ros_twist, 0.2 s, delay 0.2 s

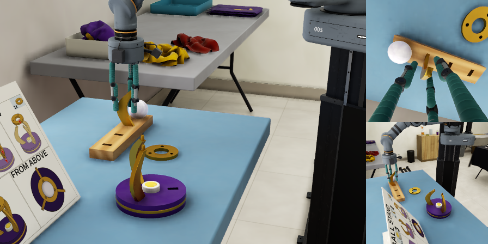R 430 -474 91, 0 -1 -100, -4 100 -1, 48. Camera 1404 788 614, -65 -68 -34, -73 69 2

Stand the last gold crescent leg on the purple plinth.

twist: {linear: {x: 0.001, y: -0.005, z: 0.002}, angular: {x: 0.00, y: 0.00, z: 0.00}}
gripper: {position: 0.008}
